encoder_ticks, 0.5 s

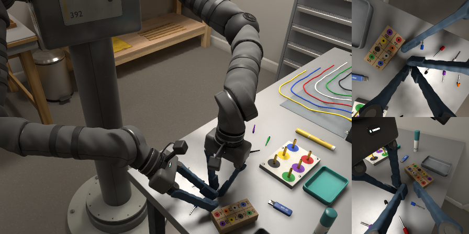R joints 47 21 -67 84 -149 40 -9, 656 65 25, 55 62 -56, 80 -59 13, 17. L joints 68 22 -77 70 -138 97 -50, 629 109 14, 4 -9 -99, -92 -40 0, 6. Camera 1002 -240 640, -68 40 -62, 50 87 1
2583,2288,1290,3003,354,2500,1949,17,2823,2300,1167,2844,479,3156,1480,6

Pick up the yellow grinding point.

2584,2288,1289,3001,359,2500,1948,17,2822,2299,1167,2842,479,3155,1480,0
